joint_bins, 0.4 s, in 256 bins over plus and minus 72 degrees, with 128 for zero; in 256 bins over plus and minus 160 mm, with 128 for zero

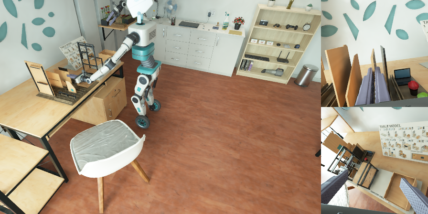R joints 97 47 -61 104 103 -72 -131, 505 -71 1229, 38 65 -66, 35 -76 -55, 128. L joints 27 57 -60 52 -110 -40 9, 621 571 850, 100 6 -1, 6 -100 0, 5. Torso joints 380. Base. Camera -832 1774 1840, 26 -72 -64, -93 -37 4

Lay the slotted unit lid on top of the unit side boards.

128 128 128 128 128 128 128 255 123 146 141 158 149 142 104 0 128 128 128 128
